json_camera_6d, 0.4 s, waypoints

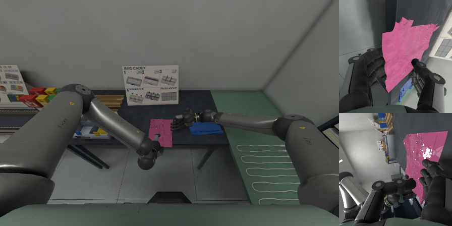R 8 51 728, -98 14 16, 21 64 74, 21, tips 0 27 111, 23 66 147, 0 66 147, -23 66 146. L -69 190 722, 13 -6 99, 1 -100 -7, 61, tips 0 47 145, 23 -31 147, 0 -32 147, -23 -31 147. Base. Head 0 49. Camera 1431, 0 -66 -75
{"right": {"position": [0.008, 0.051, 0.728], "rotation": [-0.001, -0.755, 0.655, 0.213, 0.640, 0.738], "gripper": 0.021, "thumb": [0.000, 0.027, 0.111], "index": [0.023, 0.066, 0.147], "middle": [0.000, 0.066, 0.147], "ring": [-0.023, 0.066, 0.146]}, "left": {"position": [-0.069, 0.190, 0.722], "rotation": [-0.991, -0.018, 0.131, 0.010, -0.998, -0.066], "gripper": 0.061, "thumb": [0.000, 0.047, 0.145], "index": [0.023, -0.031, 0.147], "middle": [0.000, -0.032, 0.147], "ring": [-0.023, -0.031, 0.147]}, "base": [0.000, 0.000, 0.000], "head": [0.000, 0.852]}

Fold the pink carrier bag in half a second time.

{"right": {"position": [0.004, 0.061, 0.740], "rotation": [0.002, -0.756, 0.655, 0.213, 0.640, 0.738], "gripper": 0.021, "thumb": [0.000, 0.027, 0.111], "index": [0.023, 0.066, 0.147], "middle": [0.000, 0.065, 0.147], "ring": [-0.023, 0.066, 0.146]}, "left": {"position": [-0.068, 0.191, 0.712], "rotation": [-0.991, -0.017, 0.129, 0.009, -0.998, -0.064], "gripper": 0.050, "thumb": [0.000, 0.045, 0.145], "index": [0.023, -0.025, 0.146], "middle": [0.000, -0.025, 0.146], "ring": [-0.023, -0.025, 0.147]}, "base": [0.000, 0.000, 0.000], "head": [0.001, 0.852]}
